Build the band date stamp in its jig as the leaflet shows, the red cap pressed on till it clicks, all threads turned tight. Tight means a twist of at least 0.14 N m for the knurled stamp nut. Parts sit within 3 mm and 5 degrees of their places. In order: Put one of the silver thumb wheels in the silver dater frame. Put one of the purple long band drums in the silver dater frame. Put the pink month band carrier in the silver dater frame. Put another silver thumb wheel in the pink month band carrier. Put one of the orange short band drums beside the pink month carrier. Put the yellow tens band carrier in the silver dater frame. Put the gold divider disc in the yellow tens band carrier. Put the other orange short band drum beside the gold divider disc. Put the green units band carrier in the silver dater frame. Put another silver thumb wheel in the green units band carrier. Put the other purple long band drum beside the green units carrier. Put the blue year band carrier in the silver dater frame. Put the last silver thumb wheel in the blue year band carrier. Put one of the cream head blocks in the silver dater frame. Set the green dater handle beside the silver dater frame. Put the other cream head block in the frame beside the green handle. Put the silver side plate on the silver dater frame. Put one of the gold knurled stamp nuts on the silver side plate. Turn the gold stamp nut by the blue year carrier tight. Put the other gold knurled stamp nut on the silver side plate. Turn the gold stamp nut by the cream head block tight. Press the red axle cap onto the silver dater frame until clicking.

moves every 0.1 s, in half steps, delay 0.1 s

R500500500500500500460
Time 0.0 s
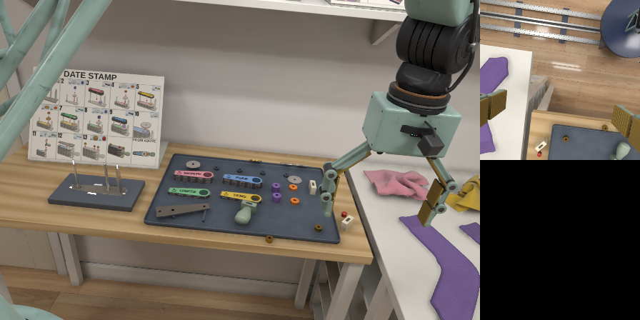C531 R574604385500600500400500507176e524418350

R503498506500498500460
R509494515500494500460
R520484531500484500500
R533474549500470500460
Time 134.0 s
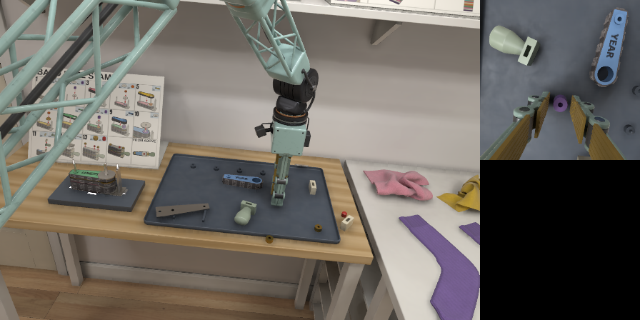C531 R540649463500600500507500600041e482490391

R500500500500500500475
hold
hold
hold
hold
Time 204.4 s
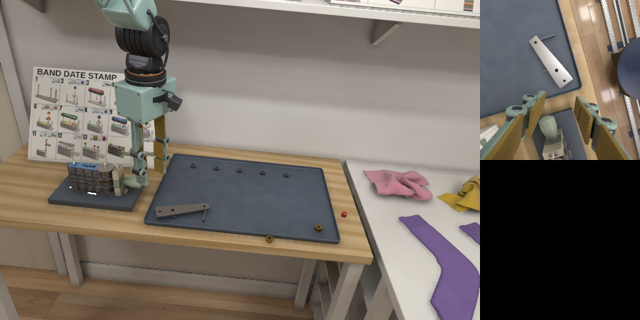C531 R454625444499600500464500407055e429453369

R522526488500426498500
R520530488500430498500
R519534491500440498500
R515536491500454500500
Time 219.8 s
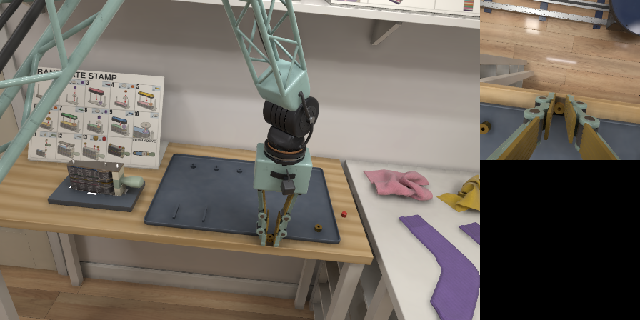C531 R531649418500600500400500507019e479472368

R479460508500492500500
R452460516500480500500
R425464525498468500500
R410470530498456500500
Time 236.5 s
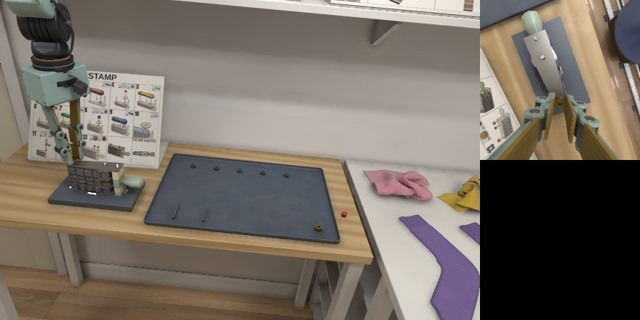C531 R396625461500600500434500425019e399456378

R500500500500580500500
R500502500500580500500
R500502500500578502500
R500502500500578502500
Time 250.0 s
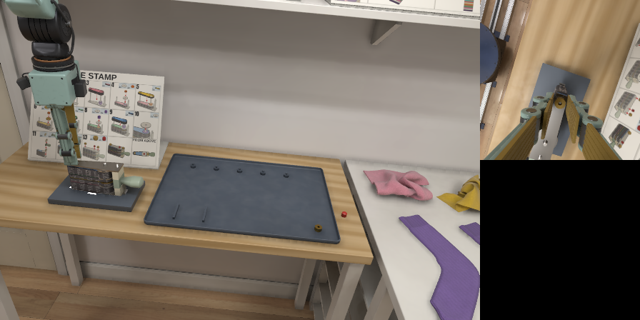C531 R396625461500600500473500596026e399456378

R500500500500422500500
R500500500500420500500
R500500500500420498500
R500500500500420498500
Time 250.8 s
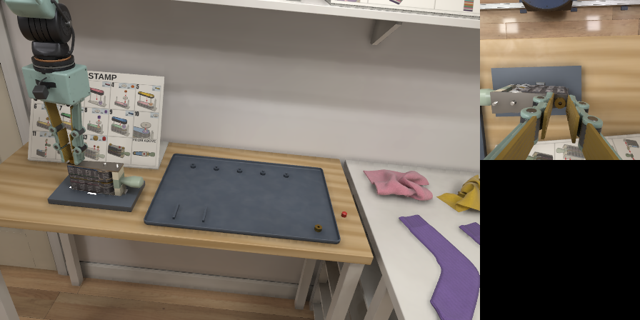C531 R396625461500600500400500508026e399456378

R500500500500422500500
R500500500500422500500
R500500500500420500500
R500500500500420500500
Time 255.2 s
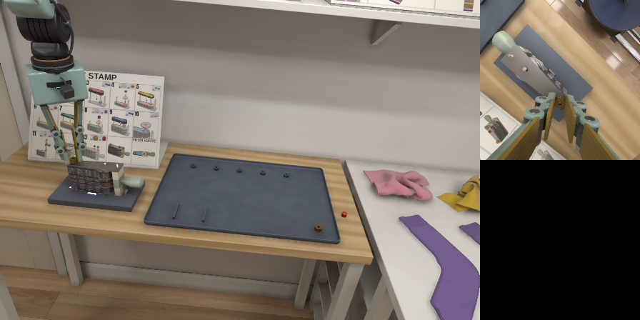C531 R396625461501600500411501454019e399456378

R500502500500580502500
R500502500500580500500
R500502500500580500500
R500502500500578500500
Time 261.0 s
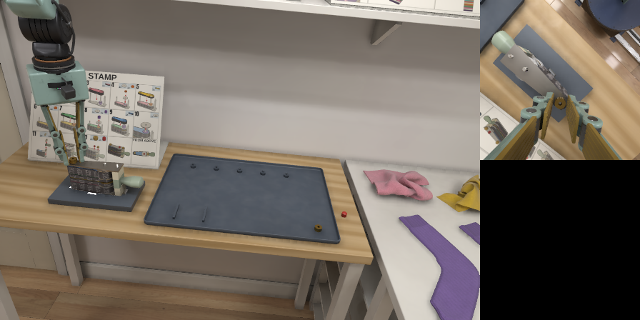C531 R396625461500600500415500448026e400456379

R500500500500502500486
hold
hold
R500500500500506500500
R500500500500532500500
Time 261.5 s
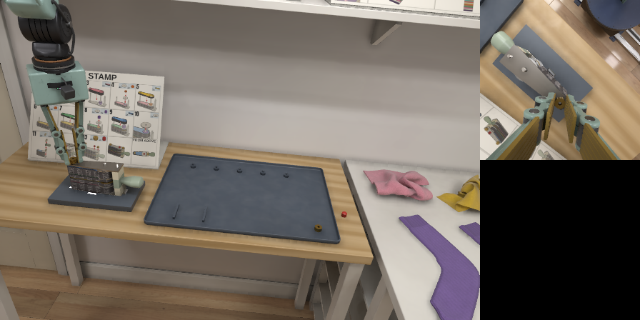C531 R396625461500600500414500449019e400456379

R500500500500558500492
R500500500500570500500
R500500500500572500500
R500500500500574500500
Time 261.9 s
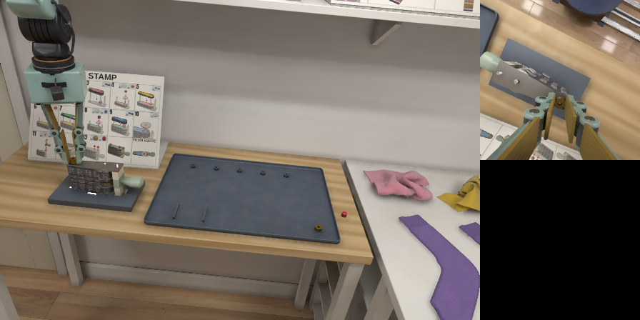C531 R396625461500600500401500483019e399456379

R500500500500574500500
R500500500500574500500
R500500500500574500500
R500500500500574500500
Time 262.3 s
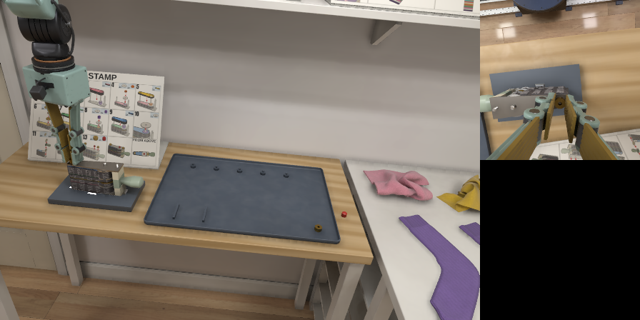C531 R396625461500600500411500545019e399456379

R500500500500572500500
R500500500500574500500
R500500500500574500500
R500500500500574500500
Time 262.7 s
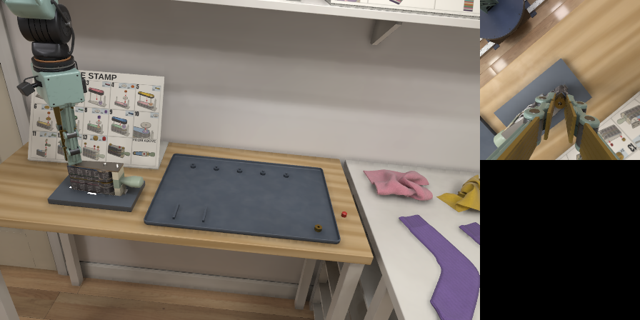C531 R396625461500600500449500586019e399456379

R500500500500574500500
R500500500500574500500
R500500500500572500500
R500500500500574500500
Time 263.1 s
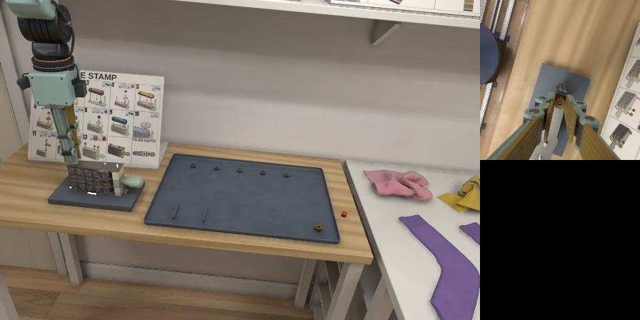C531 R396625461500600500503500600019e399456379

R500500500502574500500
R500500500502574500500
R500500500500574502500
R500500500500574502500
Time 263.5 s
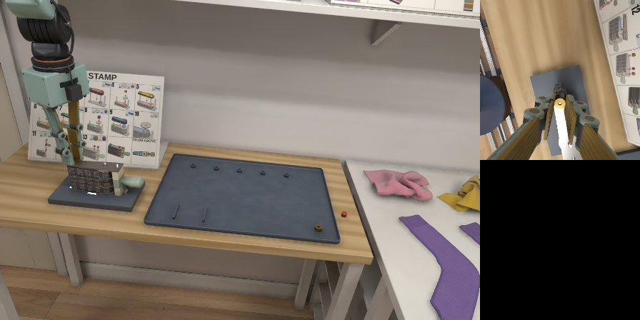C531 R396625461500600500550500587019e399456379

R502500500500574500500
R500498500500574500500
R500498500500570500500
R500500500500544500500
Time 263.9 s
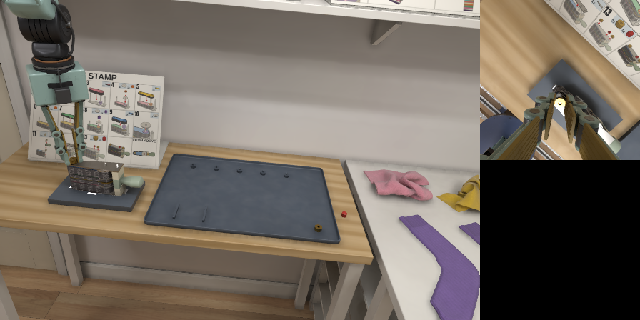C531 R396625461500600500588500547018e399456379

R500500500500516500500
hold
hold
R500500500500502500515
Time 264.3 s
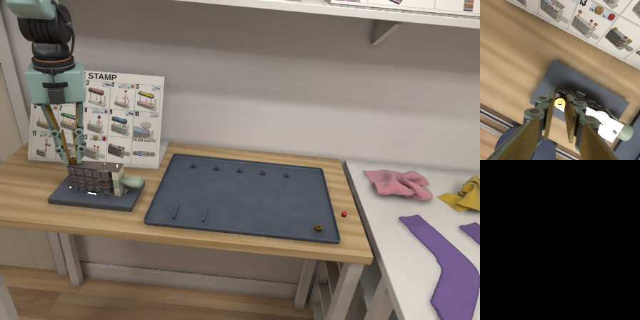C531 R396625461500600500596500530019e399456379

hold
hold
hold
hold
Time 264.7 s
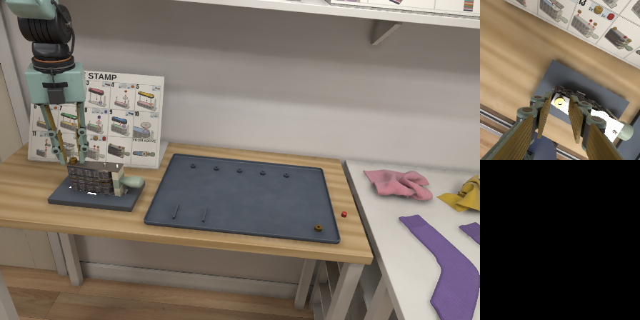C531 R396625461500600500596500529034e399456379

hold
R500492500
R502482500
R508464499500498500500
R516444497500492500500
R533436494500486500500
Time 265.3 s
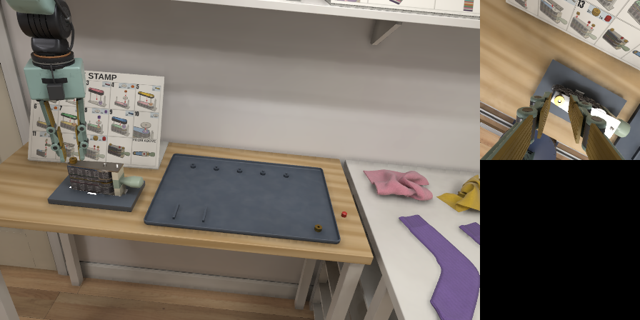C531 R397620461500600500595500530034e400453374

R555446490500478500500
R577464489498470500500
R595482483498464498500
R605500484498458498500
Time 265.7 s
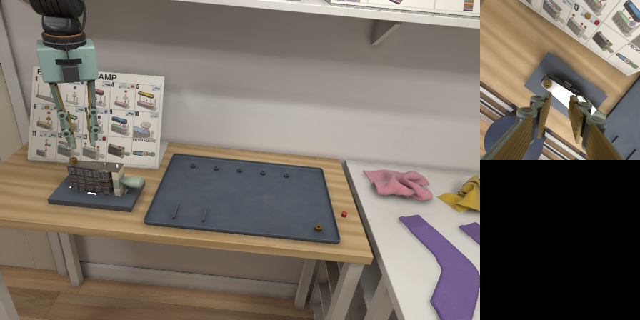C531 R411609459499600501588500548034e408449367

R608512481500452498500
R611520483500448498500
R608522481499446496500
R609522483499442494500
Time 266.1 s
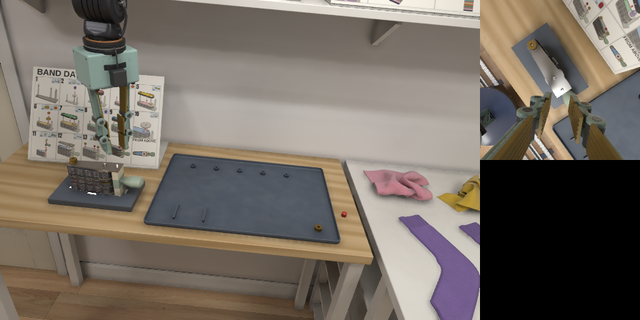C531 R434612455498600501565501576034e419450367

R609522483499440494500
R607522483499438496500
R604522482499438496500
R604522482501438496500
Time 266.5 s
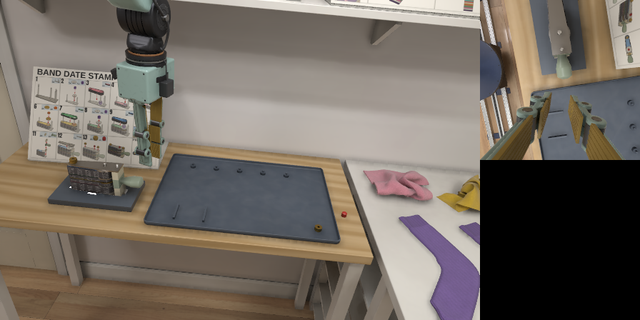C531 R454616452498600500530501595034e428452368

R603522484501438496500
R602522482499436494500
R602522482499436494500
R603522484501436496500
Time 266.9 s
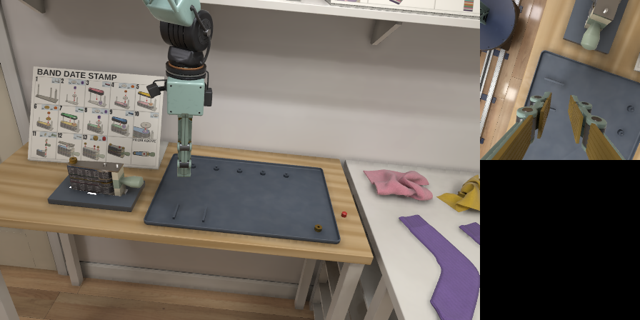C531 R479620447498600500476500597034e443456370

R603524484501436496500
R603522484501438494500
R607522483499436494500
R609522483499436496500
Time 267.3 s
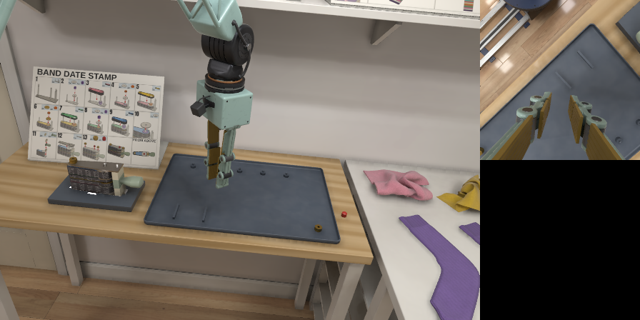C531 R501625444498600500434499575034e456462371

R608524481499438496500
R608524481501442496500
R609524483501444496500
R609524483501446494500
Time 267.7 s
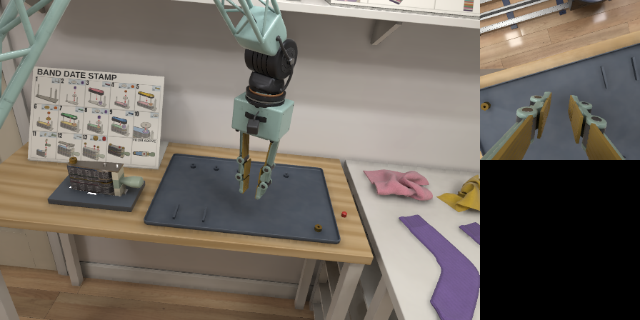C531 R522629440498600500410498542034e467467371

R607524483501450494500
R607524483501452496500
R604526482499458496500
R597526483499466496500
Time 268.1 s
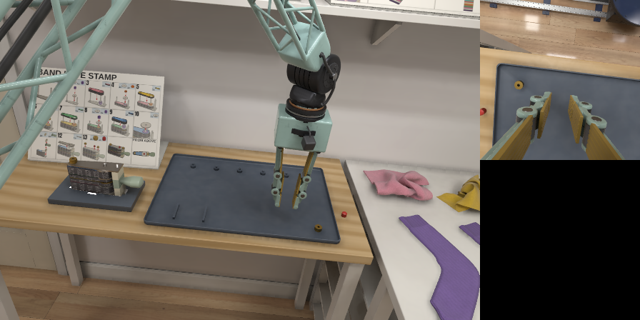C531 R548634436498600500400498500034e485478372

R579524488501474494500
R561522491501480494500
R539518493
R524514496499496496500
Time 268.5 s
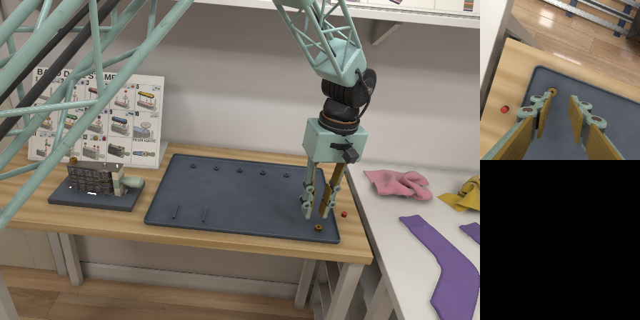C531 R562639434498600500401498483034e492483372

R510510498
R504506501
hold
hold
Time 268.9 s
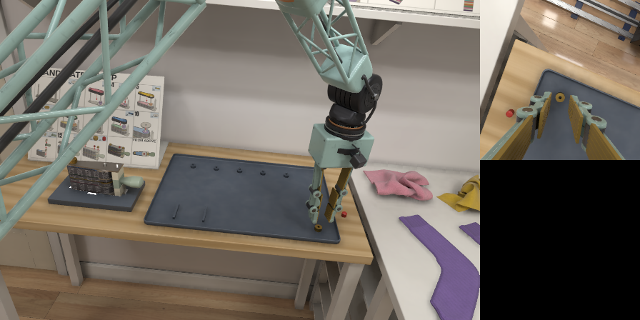C531 R566641433499600500402499481034e495485372

R500502500
R500510498
R500518498
R500530498
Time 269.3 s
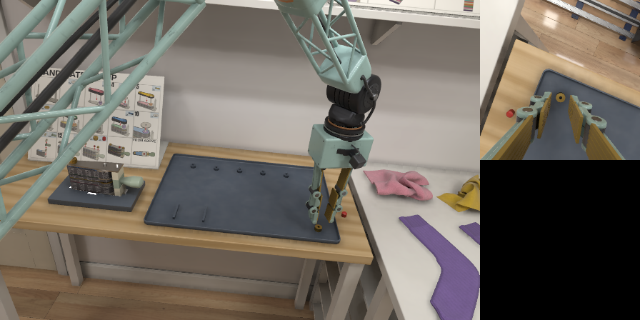C531 R566642433500600500402500481034e495486372

R500538500
R500532500
R500518500
R500506500
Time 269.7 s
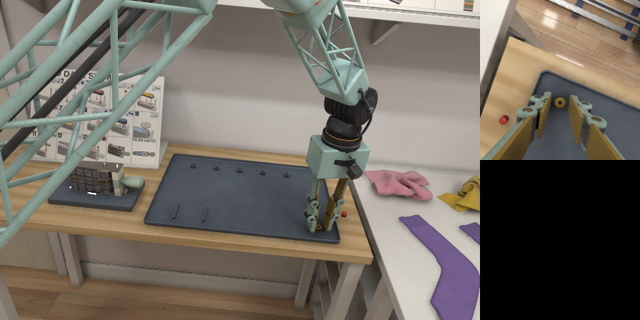C531 R566649433500600499402500481034e497489374

R500504500
hold
hold
R500500500502500500476
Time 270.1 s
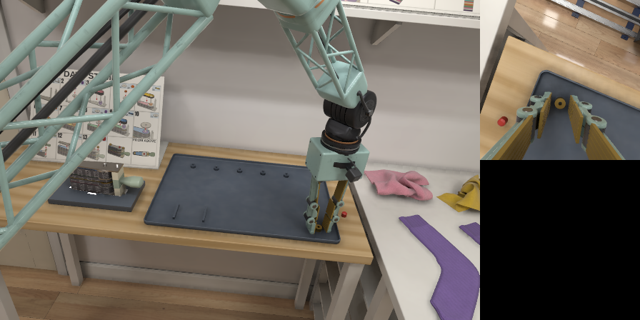C531 R566650433500600500402500481034e497489374

hold
hold
hold
hold
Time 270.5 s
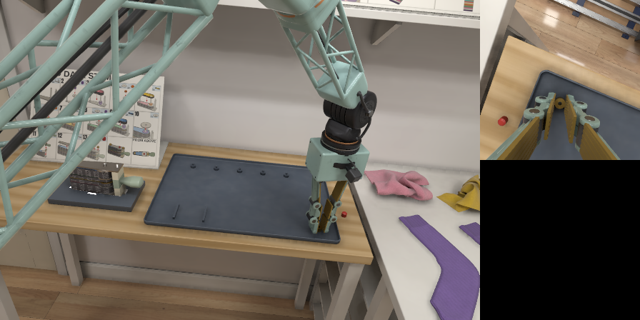C531 R566650433500600501402500481019e497489374

hold
R498498500
R496492501500498500500
R490484502
R468478506498490500500
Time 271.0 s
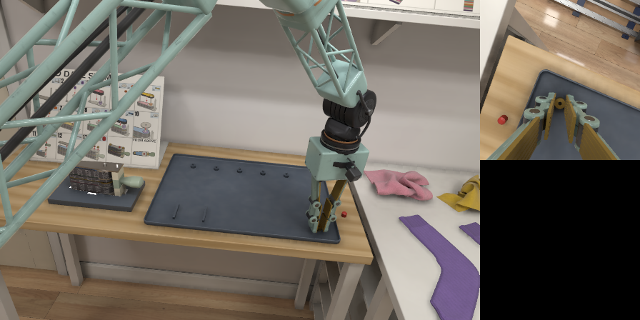C531 R565648433500600501402500481019e496487373

R445476512498482500500
R420476516498472500500
R405476517498462500500
R398476518500456502500
